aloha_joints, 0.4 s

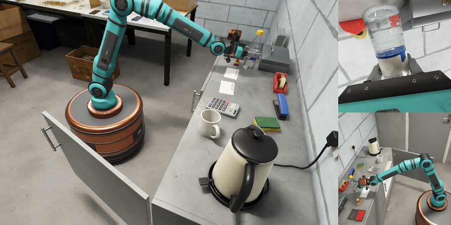R joints -62 19 97 0 -21 0, 524 854 968, 47 88 -9, -88 48 0, 58. Camera 1290 -22 1436, -68 31 -67, 39 92 3
[-1.074, 0.323, 1.696, -0.003, -0.364, 0.002, 0.53]

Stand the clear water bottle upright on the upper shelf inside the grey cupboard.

[-1.007, 0.190, 1.822, 0.008, -0.356, -0.008, 0.49]
